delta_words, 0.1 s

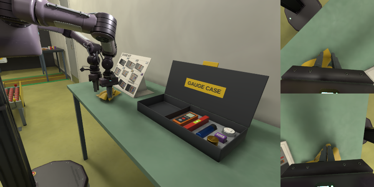R -194 364 910, 0 100 0, -82 0 -57, 2. L -312 365 1032, 0 100 0, 14 0 99, 26. Base. Camera 1229, 0 36 93, 100 -1 0

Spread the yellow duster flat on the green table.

R right 0 close 2 L left 3 up 1 near 7 ccw 15 open 13 B500500500
